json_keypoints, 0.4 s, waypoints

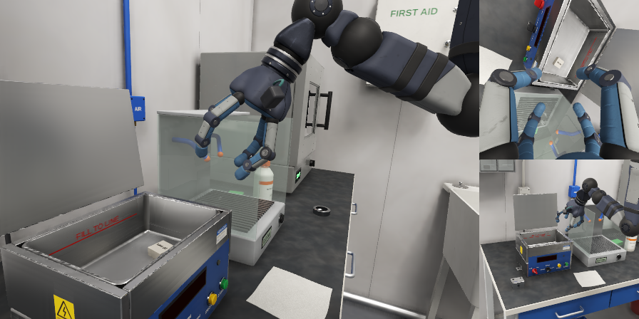R 308 180 296, 43 25 -86, 90 -16 40, 80, tips 0 -48 147, 47 0 147, 0 48 146, -48 0 147. Base. Camera 32 530 382, 56 -80 -21, -81 -58 5
{"arm": {"points": [255.6, 149.7, 399.4, 262.7, 188.1, 275.4, 352.6, 171.9, 315.8], "thumb": [0.0, -47.8, 146.7], "index": [47.5, 0.0, 146.8], "middle": [0.0, 48.1, 146.5], "ring": [-48.2, 0.0, 146.6]}, "base": [0.0, 0.0, 0.000]}

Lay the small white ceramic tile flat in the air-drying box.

{"arm": {"points": [255.6, 149.2, 399.4, 262.7, 187.4, 275.3, 352.9, 171.2, 315.9], "thumb": [0.0, -47.9, 147.0], "index": [47.6, 0.0, 146.9], "middle": [0.0, 47.6, 146.9], "ring": [-47.6, 0.0, 146.9]}, "base": [13.2, 37.5, -0.049]}
